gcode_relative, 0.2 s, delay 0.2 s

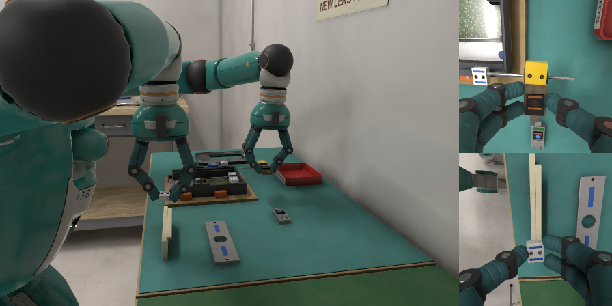R 322 -188 108, 0 -1 -100, 100 8 0, 14, tips 0 -16 145, 12 15 147, -12 15 147. L 537 23 81, -7 1 -100, 100 5 -7, 19, tips 0 18 144, 12 -19 146, -12 -18 146. Base. Camera 372 -767 324, 10 96 -26, 99 -10 0

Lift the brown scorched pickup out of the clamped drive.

T1 G91 G1 X0.0 Y0.0 Z0.0 A0.0 B0.0 C0.0 S0.0
T2 G91 G1 X9.3 Y-6.6 Z-17.4 A0.2 B-0.3 C0.0 S4.5
